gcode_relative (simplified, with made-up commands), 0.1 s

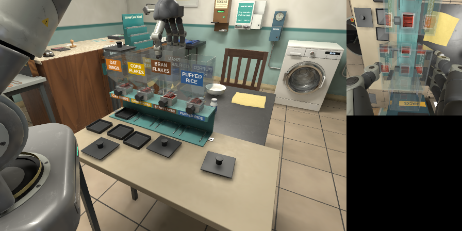R 528 443 368, -1 -1 -100, 80 60 -1, 101, tips 0 -63 176, 30 62 178, 0 62 178, -30 61 178. Base. Camera 224 -300 512, 35 80 -48, 91 -40 0

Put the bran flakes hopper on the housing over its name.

G91 G1 X1.2 Y1.2 Z-1.6 A0.0 B0.0 C0.0 S85.8
